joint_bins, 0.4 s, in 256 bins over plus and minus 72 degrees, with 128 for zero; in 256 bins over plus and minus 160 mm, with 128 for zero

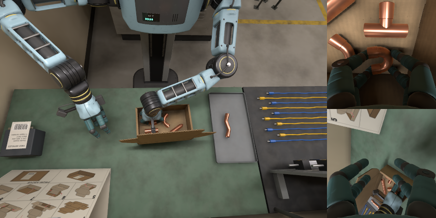R joints 121 66 -122 116 -97 52 31, 536 -232 197, 50 21 -84, -78 -32 -55, 46, tips 19 -31 131, 19 32 131, -19 31 131, -19 -31 131. L joints 67 4 -84 73 -113 88 -18, 463 -48 19, 0 0 -100, 7 -100 0, 31, tips 19 24 131, 19 -24 130, -19 -19 130, -19 21 131. Torso joints 719. Base. Camera 667 -48 795, -31 7 -95, 4 100 6

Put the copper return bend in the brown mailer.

128 128 128 128 128 128 128 107 128 128 128 128 128 128 128 128 128 128 128 128 128 128 128 128 128 128 128 109 128 140 129 127 115 129 127 114 129 127 143 130 128 128 128 128
